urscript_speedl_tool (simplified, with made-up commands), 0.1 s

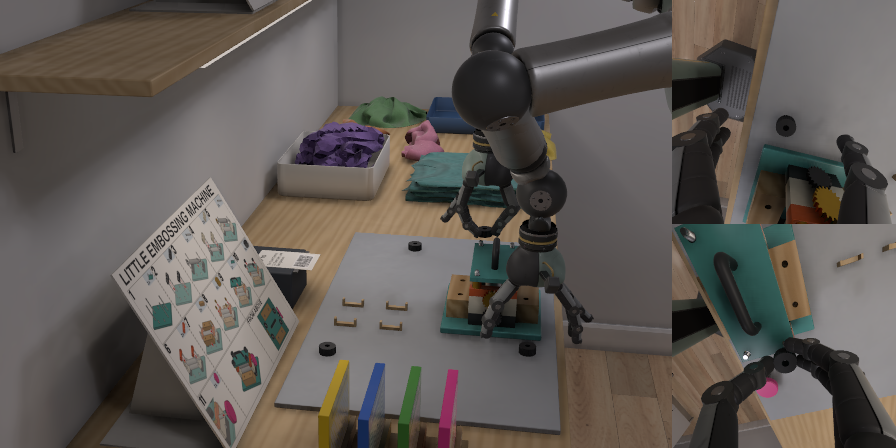R 269 618 1624, 1 100 1, -92 0 40, 22, tips 0 -19 145, 23 10 144, 0 21 147, -23 84 143. L 313 712 1400, -1 100 0, -100 -1 -2, 124, tips 0 72 146, 23 -70 147, 0 -70 147, -23 -99 132. Base. Camera 765, 0 35 94, 100 1 0

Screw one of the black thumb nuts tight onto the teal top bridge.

right: speedl(in_tool([0.020, 0.007, 0.009, 0.00, 0.00, 0.00]), a=5)
right: rq_move(241)
right: set_thumb([0.000, 0.000, 0.000])
right: set_index([0.000, 0.000, 0.000])
right: set_middle([0.000, 0.000, 0.000])
right: set_ring([0.000, 0.000, 0.000])
left: speedl(in_tool([0.000, 0.000, 0.000, 0.00, 0.00, 0.00]), a=5)
left: rq_move(38)
left: set_thumb([0.000, -0.033, 0.004])
left: set_index([0.000, 0.032, 0.001])
left: set_middle([0.000, 0.036, 0.003])
left: set_ring([0.000, 0.000, 0.000])
set_base([0.000, 0.000, 0.00])
